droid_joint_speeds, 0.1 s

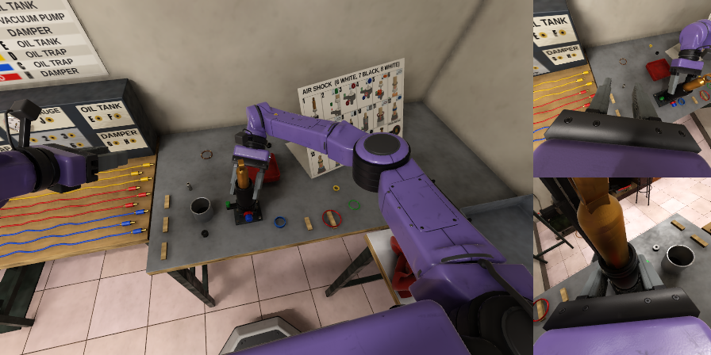R joints 84 13 78 50 98 127 -163, 480 -35 118, -73 37 -57, 45 90 0, 53. L joints 71 84 121 131 63 59 6, 518 229 289, 69 -39 -61, -50 -87 0, 39. Torso joints 764. Base. Camera 124 -16 652, 59 -13 -80, -22 -98 0

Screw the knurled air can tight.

[-0.13, 0.28, 0.27, 0.31, 0.21, -0.44, 0.68, 0.54, 0.00, -0.01, 0.00, 0.00, -0.01, 0.01, 0.00, 0.59, 0.000, 0.000, 0.000, 0.00]
